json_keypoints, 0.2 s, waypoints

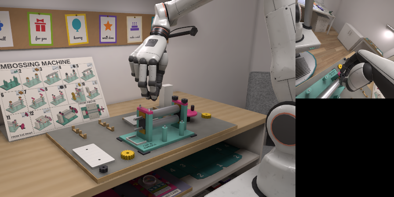R 501 71 193, 0 0 -100, -41 91 0, 14, tips 21 48 176, 34 85 178, 9 82 178, -14 60 80, -31 59 72. Base. Camera -160 634 415, 75 -61 -27, -63 -78 2
{"arm": {"points": [501.5, 70.3, 312.6, 508.1, 55.1, 192.5, 494.1, 86.3, 192.6], "thumb": [21.4, 47.8, 176.5], "index": [33.5, 84.7, 178.2], "middle": [8.5, 81.8, 178.0], "ring": [-14.3, 60.0, 79.8], "little": [-31.2, 59.5, 72.1]}, "base": [0.0, 0.0, 0.000]}

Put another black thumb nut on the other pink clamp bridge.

{"arm": {"points": [496.3, 90.2, 299.8, 499.5, 83.8, 179.6, 489.3, 100.9, 180.1], "thumb": [22.4, 58.3, 173.4], "index": [32.5, 79.2, 176.7], "middle": [8.2, 77.0, 176.0], "ring": [-14.6, 60.3, 79.6], "little": [-30.5, 59.0, 72.8]}, "base": [0.1, 0.1, 0.000]}
